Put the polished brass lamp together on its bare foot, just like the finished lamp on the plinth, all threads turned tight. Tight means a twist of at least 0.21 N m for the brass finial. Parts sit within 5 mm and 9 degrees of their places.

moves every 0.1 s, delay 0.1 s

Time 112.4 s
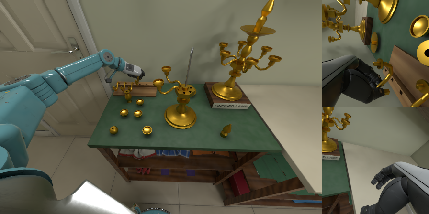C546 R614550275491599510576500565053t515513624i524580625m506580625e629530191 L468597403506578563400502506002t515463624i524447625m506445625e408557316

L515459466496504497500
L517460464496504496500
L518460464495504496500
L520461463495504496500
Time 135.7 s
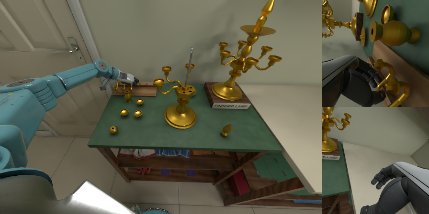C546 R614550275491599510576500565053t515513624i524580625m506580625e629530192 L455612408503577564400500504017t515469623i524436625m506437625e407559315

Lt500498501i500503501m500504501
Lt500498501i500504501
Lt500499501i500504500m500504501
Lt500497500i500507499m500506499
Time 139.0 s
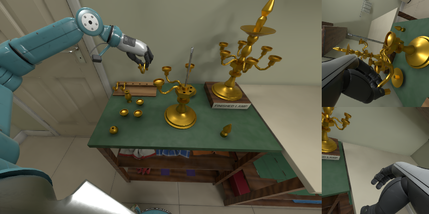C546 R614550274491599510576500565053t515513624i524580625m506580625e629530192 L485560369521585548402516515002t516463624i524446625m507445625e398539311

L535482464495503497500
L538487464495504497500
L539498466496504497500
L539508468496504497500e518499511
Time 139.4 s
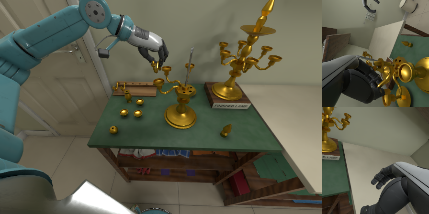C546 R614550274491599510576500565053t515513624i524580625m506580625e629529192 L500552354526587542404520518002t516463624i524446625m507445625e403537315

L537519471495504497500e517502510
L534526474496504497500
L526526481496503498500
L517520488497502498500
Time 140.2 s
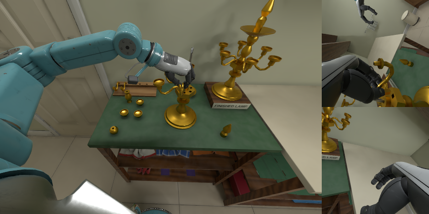C546 R614550275491599510576500565053t515513624i524580625m506580625e629530192 L521565339534588533407527523002t516463624i524446625m507445625e413541320

hold
L500501502500501499500
L501504506501502497500
L501506508501502496500
L501507506501501497500
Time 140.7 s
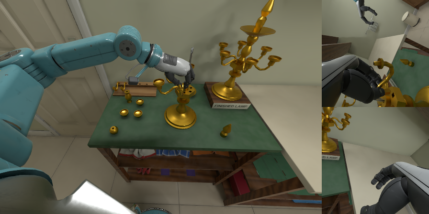C546 R614550275491599510576500565053t515513624i524580625m506580625e629530192 L521566340537587533408530525002t516463624i524446625m507445625e413542320

L501506503
L500506501
L500505500t500487496m499507498
hold
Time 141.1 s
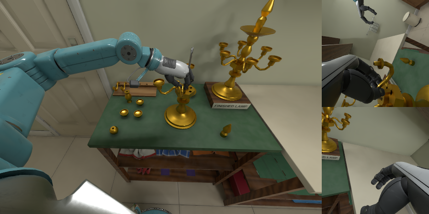C546 R614550275491599510576500565053t515513624i524580625m506580625e629530192 L522568341539586533408531525002t516463624i524446625m507445625e412544320

L499501500
L499501500
L498501500500500499500
L498501500501500499500
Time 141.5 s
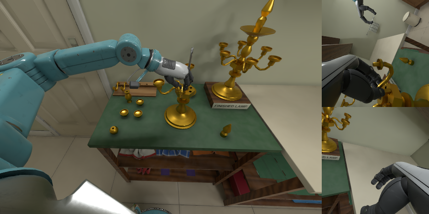C546 R614550275491599510576500565053t515513624i524580625m506580625e629530192 L521569341539586533409531526003t516463625i524446625m507445626e412544320

L499501500503500500500
L500501500504500501500
L501502499505499501500
L502502498507499502500
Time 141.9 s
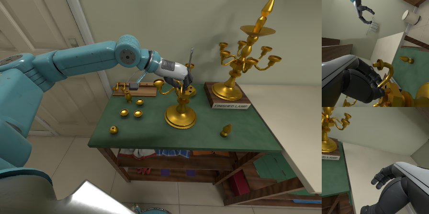C546 R614550275491599510576500565053t515513624i524580625m506580625e629530192 L521569342539585537408530527003t516463625i524446625m507445626e411545319

L502502496508500503500
L503502496509500504500
L502502497507499504500
L501501498
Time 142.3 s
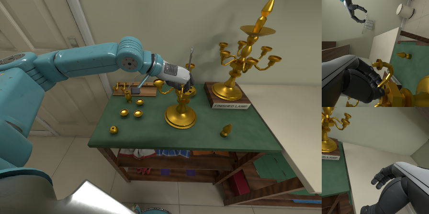C546 R614550275491599510576500565053t515513624i524580625m506580625e629530192 L522570340535581547407523529003t516463625i524446625m507445626e412544320

hold
hold
Lm499508496
L500500500501501501500
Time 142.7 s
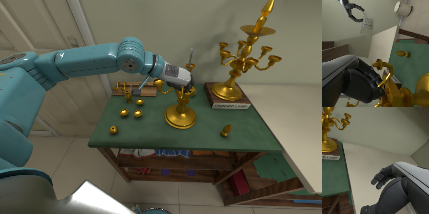C546 R614550275491599510576500565053t515513624i524580625m506580625e629530192 L522571340533581548407521529003t516463625i524446625m507445626e413544320

L501502498504502504500
L502504496506503507500
L503506496506502508500
L502506498504501507500
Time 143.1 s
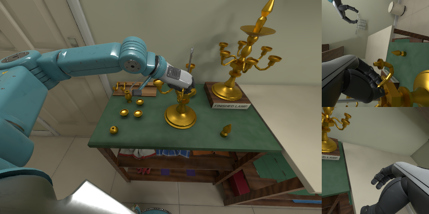C546 R614550275491599510576500565053t515513624i524580625m506580625e629530192 L522572339530580552406513533002t516463625i524446625m506446626e414543321

L502506499502500505500
L501505499e505496502
hold
L500500500500501501500
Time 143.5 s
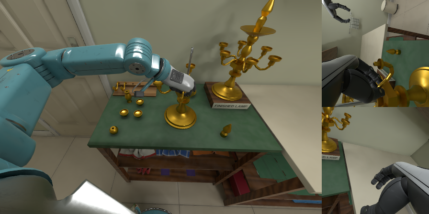C546 R614550274491599510576500565053t515513624i524580625m506580625e629529192 L523574339525580555406507533002t516463625i524446625m506446626e417542322

L498500501500504501500
L496500501500508500500
L494500502500512500500
L492500504500516500500
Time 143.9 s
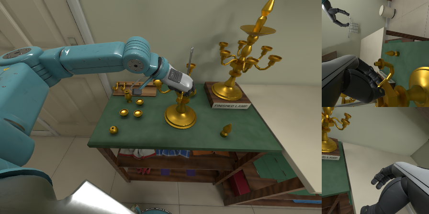C546 R614550274491599510576500565053t515513624i524580625m506580625e629529192 L522574339529580553409506541003t516463625i524446625m506446626e416541322

L491500505500518500500
L492500506500519500500
L493500506500519500500
L493500506500519500500
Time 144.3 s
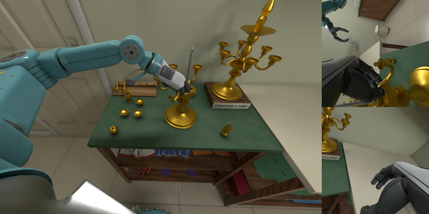C546 R614550274491599510576500565053t515513624i524580625m506580625e629529192 L519574341541580544422506563002t516463625i524446625m506446626e414543321

L494500507500518500500
L494500508500518500500
L495501508500519501500e513502505
L495500508500519501500
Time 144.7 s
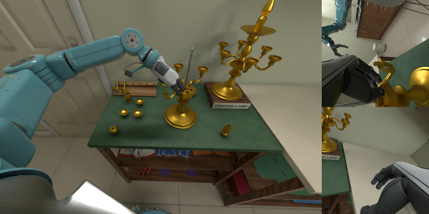C546 R614550274491599510576500565053t515513624i524580625m506580625e629530192 L517574343552580531442507581002t516463625i524446625m506445626e416546322

L496500509500518500500
L496501509500518500500
L497501509501518500500
L498500509501518501500
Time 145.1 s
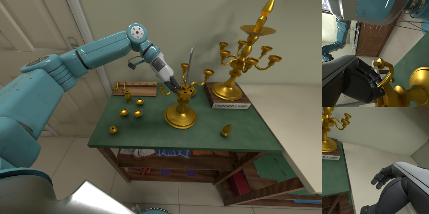C546 R614550274491599510576500565053t515513624i524580625m506580625e629530192 L516574346558580516465507594002t516463625i524446625m506445626e423547324

L498500508500515501500t499488495i498506497
L499500506500511500500
hold
hold
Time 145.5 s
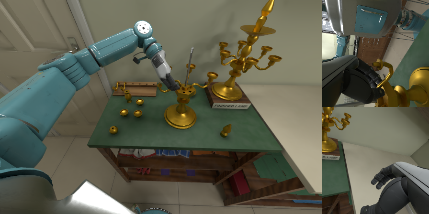C546 R614550274491599510576500565053t515513624i524580625m506580625e629530192 L515574348561580504485507599002t515463624i523446625m506445626e433547327

hold
Lt500494498i500503499m500504498
Lt500499500i500500501m500500501
Lt500501500i500499500m500499500
Lt500501500i499499500m500498500
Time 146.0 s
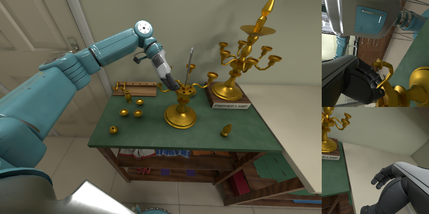C546 R614550274491599510576500565053t515513624i524580625m506580625e629530192 L515574348560580504484506599004t515464624i524445625m507445626e433547327

Lt500502500i500498499m500498499
Lt500503500i500497500m500498500
Lt500508500i500491499m500489499
Lt500506500i500489500m500491500
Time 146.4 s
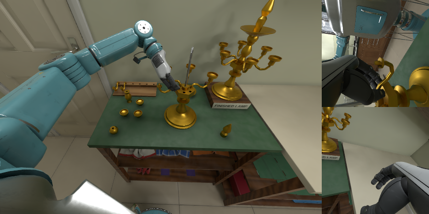C546 R614550274491599510576500565053t515513624i524580625m506580625e629530192 L515574348560580504484506599009t515466624i524442625m507442626e433547327

Li500493500m500493499
Lt500502500
L497496500
L490487499
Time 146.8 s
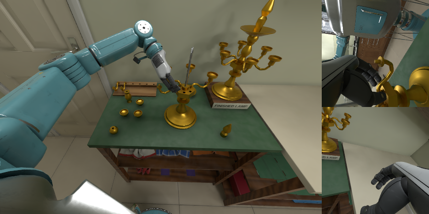C546 R614550274491599510576500565053t515513624i524580625m506580625e629530192 L515574348560580504484506599024t515472624i524433625m507433625e433547327

L484480499e487488498
L482477499500499501500m500501500
L481476497500497503500t500506500i500494500m500494500
L480477493499493506500t500512500i500489500m500489500
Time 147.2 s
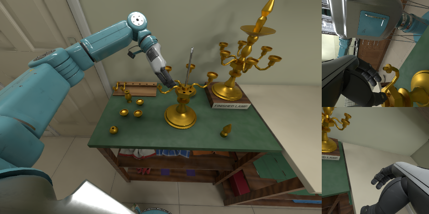C546 R614550275491599510576500565053t515513624i524580625m506580625e629530192 L510567348560580505484506598024t515473624i524433625m507433625e429543326

L474482492498490508500t500516500i500484500m500484500
L466490493497487510500t500513500m500488500
L461502496497486511500i500493500
L461514499496486511500
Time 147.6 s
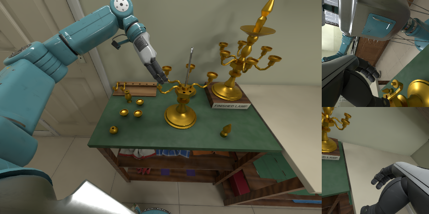C546 R614550275491599510576500565053t515513624i524580625m506580625e629530192 L498560345550586511470506595054t515487624i524418625m507418625e419540323

L465524502495486511500e475502488
L471531505494486511500e480503489
L477533506494486511500
L481535506494486511500
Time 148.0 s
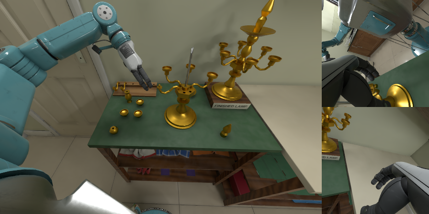C546 R614550275491599510576500565053t515513624i524580625m506580625e629530192 L483569346533593513450505586059t515491624i524416625m507416625e408541318

L485535506493486511500
L487535507493486510500
L490534507493486510500
L492534506492487510500
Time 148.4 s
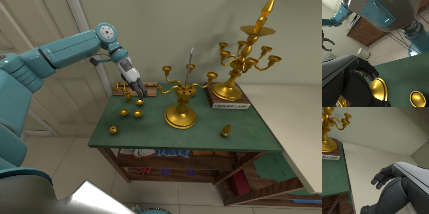C546 R614551275491599510576500565053t515513624i524580625m506580625e629530192 L476584348516598509433504574060t515491624i524416625m507416625e405544316

L495533506491487509500
L496532505491486508500e506505504
L497528504492488507500
L498520503494491505500
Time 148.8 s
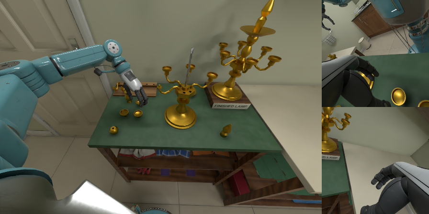C546 R614550275491599510576500565053t515513624i524580625m506580625e629530192 L473598350502600498419503559060t515491624i524416625m507416625e407547317

L499512501496494503500
L500505500
hold
hold
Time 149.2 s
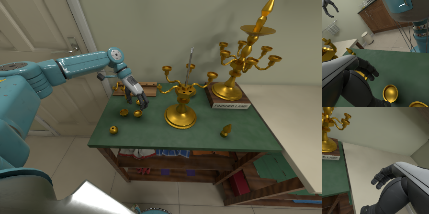C546 R614550274491599510576500565053t515513624i524580625m506580625e629530192 L472603351498600491414502551060t515491624i524416625m507416625e408549318

hold
L500510499
L499521498
L499525498
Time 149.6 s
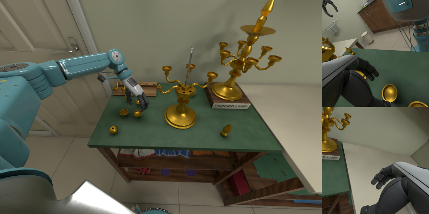C546 R614550275491599510576500565053t515513624i524580625m506580625e629530192 L472606350498600491414502551060t515491624i524416625m507416625e408549318

L500521498t500497500i500503500m500503500
L500518498t500495500i500502500m500502500
L500515499t500497500i500502500
L500509499t500495500i500502500m500502500
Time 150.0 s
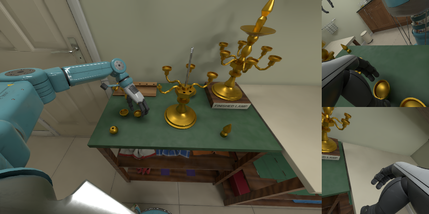C546 R614550274491599510576500565053t515513624i524580625m506580625e629530192 L472615350498600491414502551055t515488624i524418625m507418625e409553317

Lt500501500i500501500m500501500
Lt500501500
Lt500498500i500503500m500502500
Lt500495500i500505500m500505500
Li500505500
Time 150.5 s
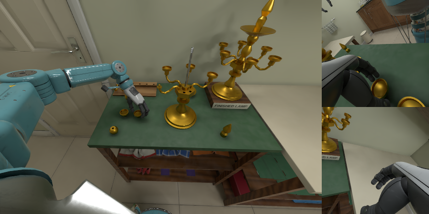C546 R614550274491599510576500565053t515513624i524580625m506580625e629530192 L472616349498600492414502551052t515487624i524420625m507419625e409554317

Lt500496500i500505500m500505500
Lt500496500i500505500m500505500
Lt500496500i500504500m500505500
Lt500496500i500505500m500505500
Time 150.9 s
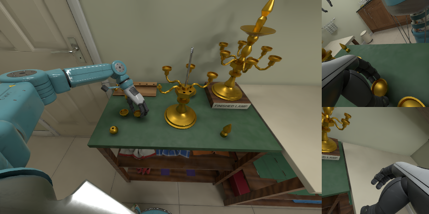C546 R614550274491599510576500565053t515513624i524580625m506580625e629530192 L472616349498600492414502551040t515481624i524426625m507426625e409554317

Lt500497500i500501500m500501500
Lt500491498i500503499m500503499
Lt501484497i499505499m500505498
Li499506499m499506498
Lt501484497i499509499m499509498
